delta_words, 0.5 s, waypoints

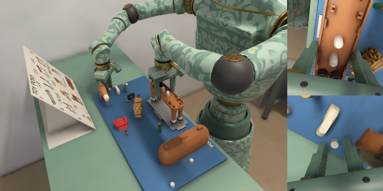R -225 625 819, 0 100 0, -29 0 -96, 29. L 41 533 650, 0 100 0, -88 0 -47, 57. Base. Camera 657, -5 64 76, 100 8 0

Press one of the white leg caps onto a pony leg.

R up 8 cw 1 close 29 L up 8 tipaway 0 open 15
